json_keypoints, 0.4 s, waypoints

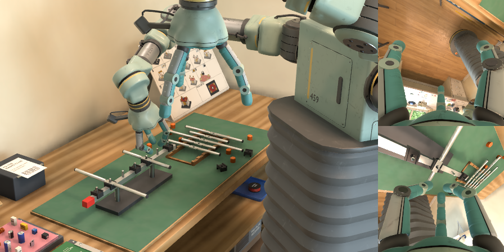R 384 -393 152, -35 -24 -91, -75 -51 42, 20, tips 0 -27 146, 12 7 147, -11 7 147. L 525 226 535, 0 0 -100, 0 -100 0, 142, tips 0 82 147, 71 -41 147, -71 -41 147. Base. Camera 911 1122 906, -35 -85 -40, -92 38 1
{"right": {"points": [425.9, -364.8, 260.7, 399.3, -383.1, 143.4, 369.5, -403.6, 160.1], "thumb": [0.0, -27.0, 146.5], "index": [11.7, 6.7, 146.7], "middle": [-11.2, 7.1, 147.0]}, "left": {"points": [525.5, 226.4, 654.9, 525.3, 145.4, 534.8, 525.2, 307.5, 534.9], "thumb": [0.0, 82.0, 146.6], "index": [71.1, -41.0, 146.5], "middle": [-71.1, -41.0, 146.5]}, "base": [0.0, 0.0, 0.000]}

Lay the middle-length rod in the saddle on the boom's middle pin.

{"right": {"points": [275.9, -470.2, 221.3, 255.1, -484.4, 102.3, 225.0, -505.8, 116.7], "thumb": [0.0, -27.4, 146.6], "index": [11.7, 6.6, 146.8], "middle": [-11.4, 7.1, 147.1]}, "left": {"points": [525.2, 226.6, 654.9, 525.1, 145.5, 534.9, 525.0, 307.6, 534.9]}, "base": [-0.2, 0.0, 0.000]}
